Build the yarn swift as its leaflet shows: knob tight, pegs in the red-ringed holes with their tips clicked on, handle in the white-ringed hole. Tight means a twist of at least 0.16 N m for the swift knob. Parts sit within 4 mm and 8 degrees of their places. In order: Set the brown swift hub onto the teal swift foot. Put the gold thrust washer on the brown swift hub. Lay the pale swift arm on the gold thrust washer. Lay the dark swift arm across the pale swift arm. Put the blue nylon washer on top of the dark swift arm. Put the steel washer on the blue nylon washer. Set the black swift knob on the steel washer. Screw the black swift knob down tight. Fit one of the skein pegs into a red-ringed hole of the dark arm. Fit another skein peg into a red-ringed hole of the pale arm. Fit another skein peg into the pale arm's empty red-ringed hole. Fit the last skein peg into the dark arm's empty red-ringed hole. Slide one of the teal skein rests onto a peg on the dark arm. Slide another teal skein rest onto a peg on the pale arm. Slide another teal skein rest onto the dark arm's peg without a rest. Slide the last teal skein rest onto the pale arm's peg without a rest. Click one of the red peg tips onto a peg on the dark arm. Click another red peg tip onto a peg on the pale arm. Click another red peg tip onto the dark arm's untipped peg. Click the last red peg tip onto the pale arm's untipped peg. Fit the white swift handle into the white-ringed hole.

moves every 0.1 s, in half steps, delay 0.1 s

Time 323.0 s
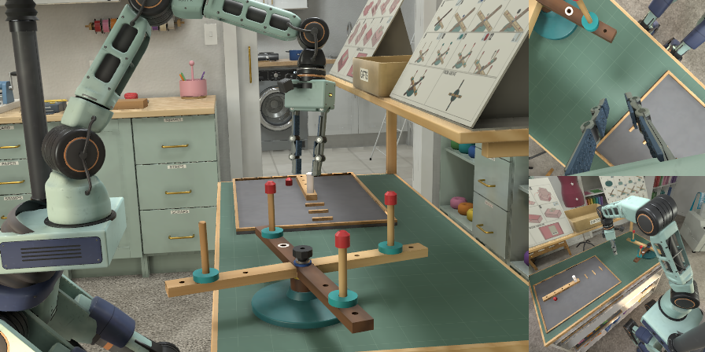C512 R522572589492599486413500550035e443482599

R491524610509516495500e491508531
R488524609509516495500
R487522606506516495500
R483520607506518495500
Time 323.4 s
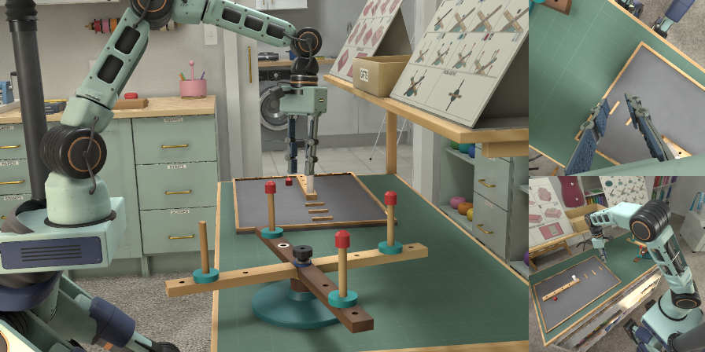C512 R519577613493599492420499560035e441483606

R480520607506518495500
R480520607506518495500
R481522608506518495500e485514541
R481522608506518495500e486516543
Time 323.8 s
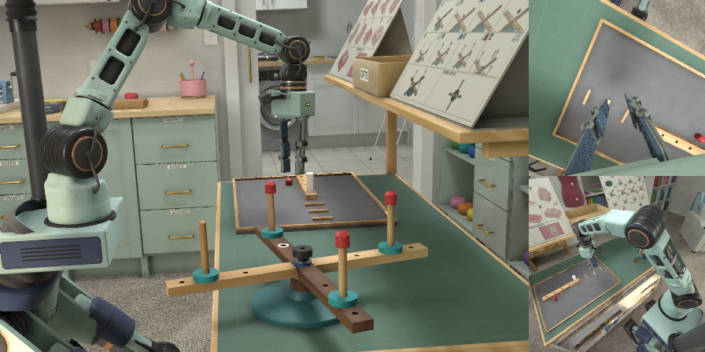C512 R515582636496600496429500571035e438485613

R482522606506518495500e487518540
R484522609507518492500e488522542
R488524609507518492500e489528544
R492524607507516492500e492532547
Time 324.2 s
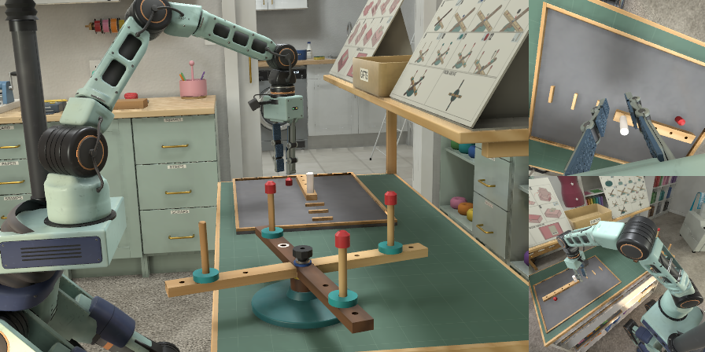C512 R510587662501600501441500581035e435492626

R496524607507516492500
R501526607506516490500
R508528608506516490500
R514528607506514490500
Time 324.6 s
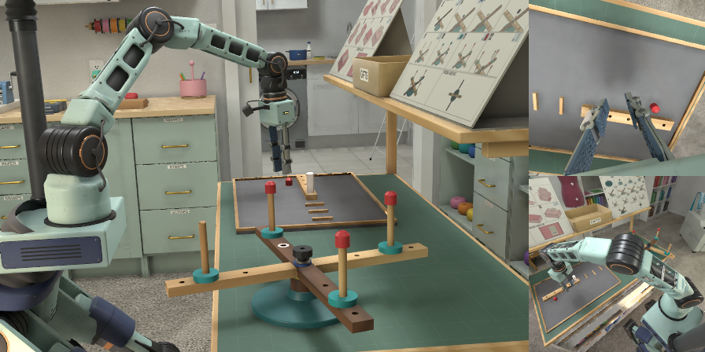C512 R510593685508600504452500587035e435502637

R519528603506514490500
R520524579505510493500
R519518555504506494500
R512508528504504495500
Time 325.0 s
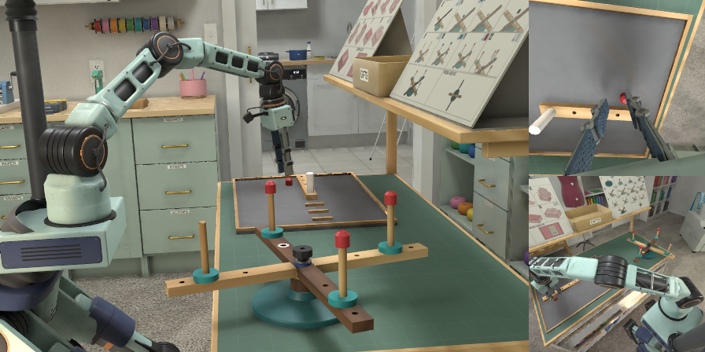C512 R513598705514599506460500592035e439516645

hold
hold
hold
R502512499
